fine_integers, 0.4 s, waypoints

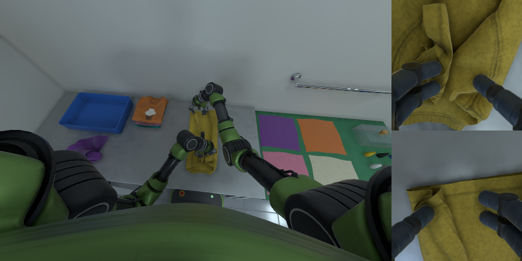R 637 36 30, 7 4 -100, 4 -100 -4, 45, tips 0 -32 145, 12 30 147, -12 31 147. L 341 -28 48, 5 -8 -100, 12 -99 9, 32, tips 0 25 146, 12 -24 146, -12 -24 147. Base. Head 5 62. Camera 97 6 784, 47 4 -88, 9 -100 0
63670,3578,3030,-31005,-527,-1078,4537,0,-3188,14547,1152,3029,14678,-1152,3090,14681,34122,-2800,4752,30468,1928,671,3233,0,2544,14588,1151,-2405,14644,-1152,-2394,14658,0,0,0,888,10828

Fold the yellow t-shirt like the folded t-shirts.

63769,272,3182,-31886,-449,-1087,4560,0,-3193,14542,1152,3018,14685,-1151,3126,14631,34531,-5362,4884,29060,1750,527,3280,0,2538,14593,1151,-2414,14637,-1151,-2467,14716,13,-6,0,893,10829
